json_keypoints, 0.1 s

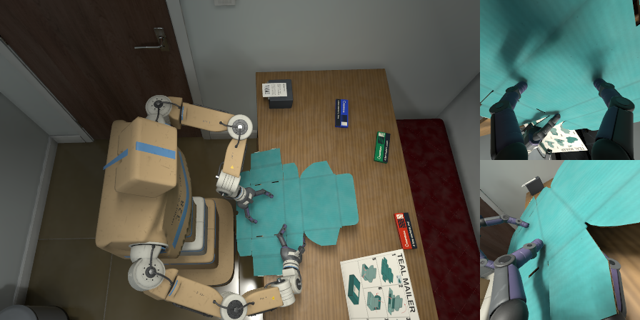R 518 -87 46, 13 92 -36, 87 -28 -40, 55, tips 0 -36 146, 0 36 147. L 402 14 23, 61 -19 -77, 56 79 25, 110, tips 0 64 146, 0 -63 146. Base. Camera 337 -391 1501, -2 39 -92, 100 -1 -3
{"right": {"points": [501.4, -197.7, 89.3, 485.0, -76.3, 61.1, 550.2, -97.6, 31.0], "thumb": [0.0, -35.9, 145.9], "index": [0.0, 35.6, 147.0]}, "left": {"points": [327.8, 36.9, 114.8, 437.7, 66.2, 39.2, 365.3, -37.2, 6.3], "thumb": [0.0, 64.1, 146.1], "index": [0.0, -62.9, 146.5]}, "base": [0.0, 0.0, 0.000]}

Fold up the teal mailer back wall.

{"right": {"points": [507.0, -198.3, 88.6, 508.9, -82.4, 53.2, 536.9, -92.8, 37.0], "thumb": [0.0, -15.9, 140.8], "index": [0.0, 7.0, 137.9]}, "left": {"points": [332.5, 46.9, 108.6, 437.8, 62.0, 28.4, 370.9, -29.4, 6.4], "thumb": [0.0, 61.9, 146.2], "index": [0.0, -61.3, 147.2]}, "base": [0.2, -0.1, 0.000]}
